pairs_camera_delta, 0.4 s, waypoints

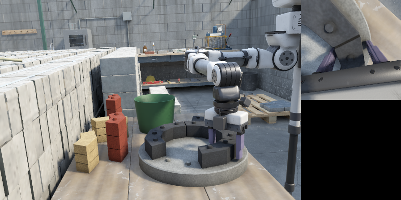R 219 149 802, 5 97 22, 73 11 -67, 72. Base. Camera 389, -5 -97 -22

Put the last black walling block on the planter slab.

position x=-3 y=-53 z=-7 rotation rx=+0.0 ry=+1.7 rz=+0.5 | base forward=+0 left=+0 turn_left=+0.0
